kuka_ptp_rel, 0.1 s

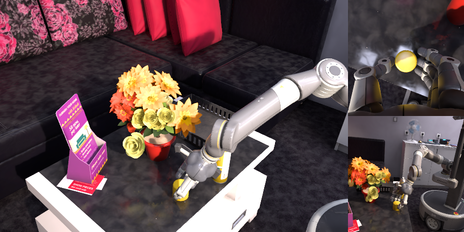R joints -54 65 64 78 115 -70 -4, 133 765 507, 19 40 -90, 90 -43 0, 55, tips 0 -40 176, 30 37 178, 0 38 178, -30 37 178. Torso joints 327. Camera -694 863 1325, 84 -6 -54, -5 -100 3

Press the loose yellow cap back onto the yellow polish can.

GRIP(37.8)
SET_thumb({thumb_x 0.0, thumb_y -3.6, thumb_z 0.1})
SET_index({index_x 0.0, index_y -4.8, index_z 0.0})
SET_middle({middle_x 0.0, middle_y 4.4, middle_z 0.1})
SET_ring({ring_x 0.0, ring_y -4.8, ring_z 0.0})
